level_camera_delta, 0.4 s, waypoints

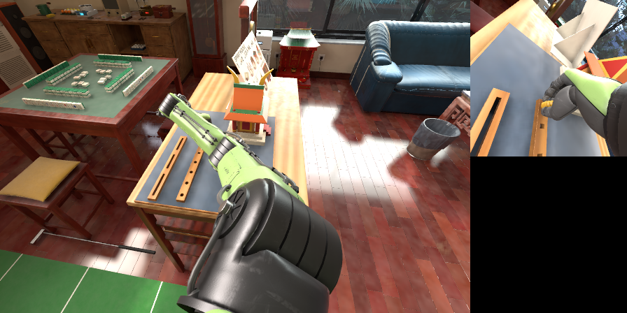R -136 560 664, 18 98 -10, 47 0 88, 11, tips 15 33 125, 24 59 125, 6 59 125, -10 40 65. Base. Head -70 46. Camera 602, -1 72 70, 100 1 0

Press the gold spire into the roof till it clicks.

R501492499500500499489t501508498i500497499m500498499r500500496 B500500500 E500500
